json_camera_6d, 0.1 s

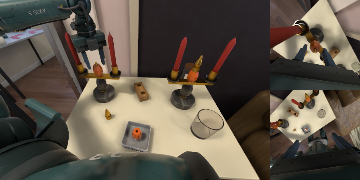R 170 -161 112, 0 71 70, 90 31 -31, 110. L -168 -114 479, 1 71 70, 82 -40 40, 52. Base. Head 26 45. Camera 456, 0 -71 -70
{"right": {"position": [0.170, -0.161, 0.112], "rotation": [0.434, -0.634, 0.640, 0.901, 0.305, -0.309], "gripper": 0.110}, "left": {"position": [-0.168, -0.114, 0.479], "rotation": [-0.569, -0.572, 0.591, 0.822, -0.404, 0.401], "gripper": 0.052}, "base": [0.000, 0.000, 0.000], "head": [0.449, 0.780]}

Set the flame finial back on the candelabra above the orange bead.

{"right": {"position": [0.170, -0.161, 0.112], "rotation": [0.434, -0.634, 0.640, 0.901, 0.305, -0.309], "gripper": 0.110}, "left": {"position": [-0.171, -0.140, 0.440], "rotation": [-0.582, -0.566, 0.584, 0.813, -0.413, 0.409], "gripper": 0.052}, "base": [0.000, 0.000, 0.000], "head": [0.449, 0.780]}
